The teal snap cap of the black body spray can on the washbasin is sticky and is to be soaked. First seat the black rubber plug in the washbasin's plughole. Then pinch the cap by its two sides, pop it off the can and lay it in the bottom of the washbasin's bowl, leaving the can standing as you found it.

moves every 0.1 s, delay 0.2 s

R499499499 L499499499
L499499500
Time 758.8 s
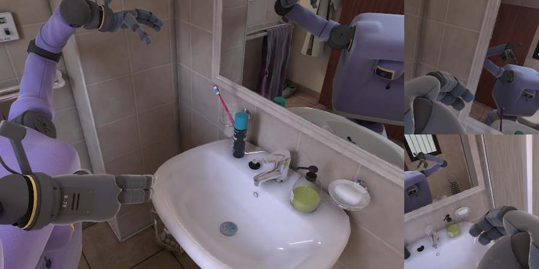C535 R465586336504562578599507489083t517489604i526592607m507592607e452600244 L464565467583555492482512402083t517511604i526408607m507408607e373587486

L499500502
L500503505500500501500
L501507509500501503500
L503511512499502504500e503512505
L505515515499503505500e504514505
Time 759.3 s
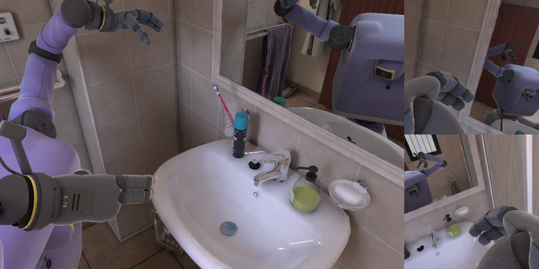C535 R465586336504562578599507489083t517489604i526592607m507592607e452600243 L464566468583556492482512402083t517511604i526408607m507408607e374589486

L506518516500503506500e507519507
L509523515500504507500e511523508
L513527514500506508500e512523507
L516529511501508509500e516526507
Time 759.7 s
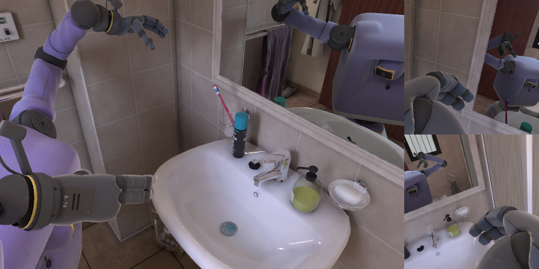C535 R465586336504562578599507489083t517489604i526592607m507592607e452600243 L466573474578562488477510403083t517511604i526408607m507408607e376596489

L518532507502510509500e521526505
L522535501503511510500e524526504
L525536495504513511500e528526502
L528536489506516511500e533525500
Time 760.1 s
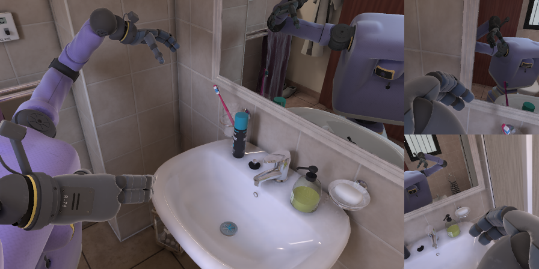C535 R465586336504562578599507489083t517489604i526592607m507592607e452600243 L473587479567571480465507406083t517511604i526408607m507408607e383607492

L530534481507518510500e536522497
L531530474509519510500e540518494
L531527468511520510500e543516491
L530523464513521509500e543510488
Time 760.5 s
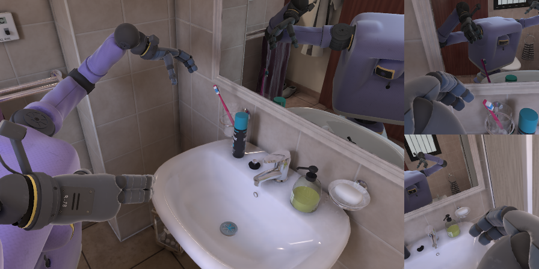C535 R465586336504562578599507489083t517489604i526592607m507592607e451600243 L486603474549583473444507418083t517511604i526408607m507408607e396616492

L528520461514521508500e539505487
L526517459515521507500e538501485
L524514459516520506500e537498483
L520510460517519505500e535496482
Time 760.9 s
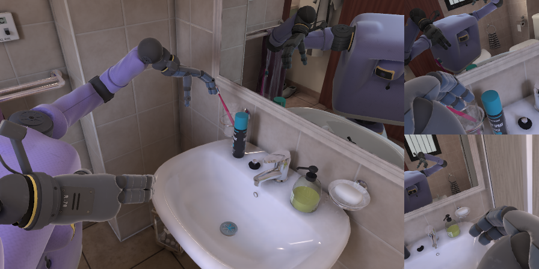C535 R465586336504562578599507489083t517489604i526592607m507592607e452600244 L499614460529593478420511441083t517511604i526408607m507408607e413621487

L517506463517518505500e532493482
L514505466516517504500e528491482
L512503470515515503500e523491484
L509501474514513502500e520491485
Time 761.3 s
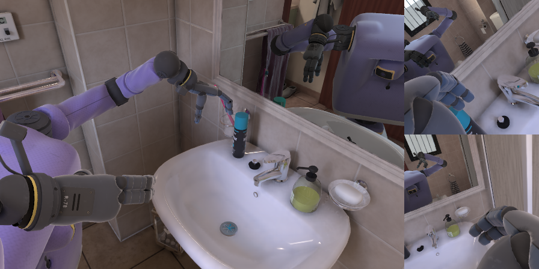C535 R465586336504562578599507489083t517489604i526592607m507592607e452600244 L508620443516599496406514469083t517511604i526408607m507408607e428619480

L507500478512510502500e517492486
L505499483510508501500e513494489
L502499487507506501500e509495492
L501499492505504501500e506496494
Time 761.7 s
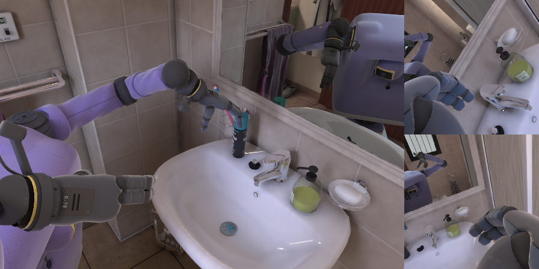C535 R465586336504562578599507489083t517489604i526592607m507592607e452600244 L513621432513598514401514491083t517511604i526408607m507408607e436615473

L500498496
hold
hold
hold
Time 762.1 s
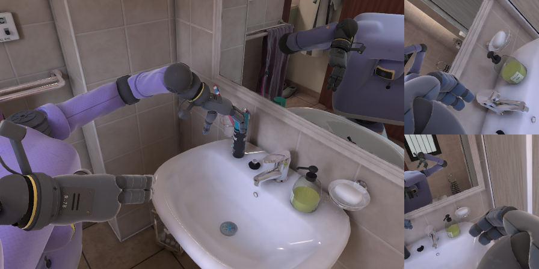C535 R465586336504562578599507489083t517489604i526592607m507592607e451600243 L514621428513597521401513499083t517511604i526408607m507408607e439612471

hold
hold
hold
L498497500
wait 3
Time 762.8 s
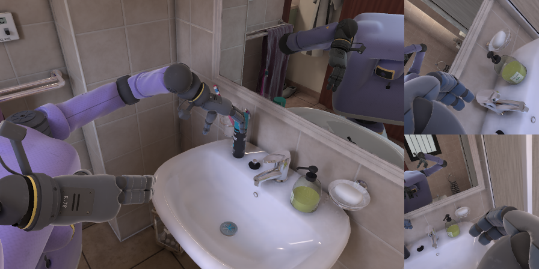C535 R465586336504562578599507489083t517489604i526592607m507592607e451600243 L514621428513597521401513499083t517511604i526408607m507408607e439613471

L501503501t500490501i500511500m500511500
L505509504t500489501i500512500m500512500
L510518509t500488501i500512500m500512500
L514524512t500488500i500511500m500511500
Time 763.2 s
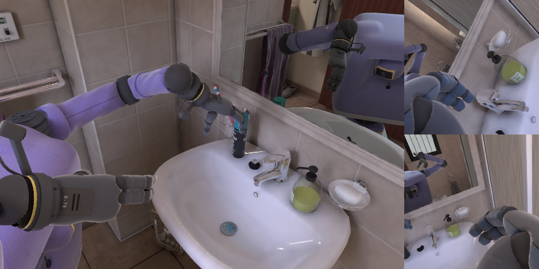C535 R465586336504562578599507489083t517489604i526592607m507592607e451600243 L514622429513597521401513499078t517507605i526413607m507413607e439613471

L519531515t500487500i500512500m500512500
L522535518500500499500t500487500i500512500m500512500
L523537519t500489500i500511500m500511500
L524536519t500494499i500504499m500502499
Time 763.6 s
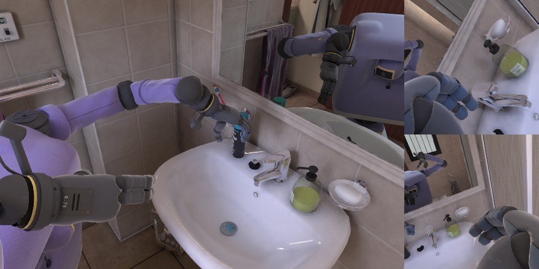C535 R465586336504562578599507489083t517489604i526592607m507592607e451600243 L522634435513597521401513499049t517492606i526427607m507427607e438618472

L526534520t500499500i500504500m500504500
L527530521m500501500e506509493
L525524521t500492499i500509498m500505499
L523518519499500499500t500498500i500502500m500502500
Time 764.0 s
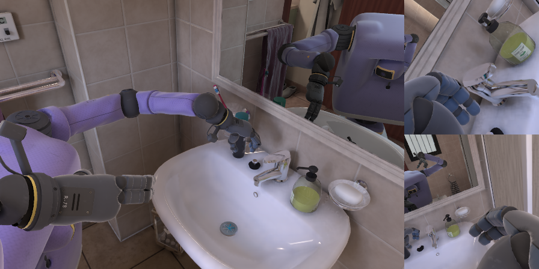C535 R465586336504562578599507489083t517489604i526592607m507592607e451600243 L533650444513597521401513499035t517485605i526434606m507434606e438625471

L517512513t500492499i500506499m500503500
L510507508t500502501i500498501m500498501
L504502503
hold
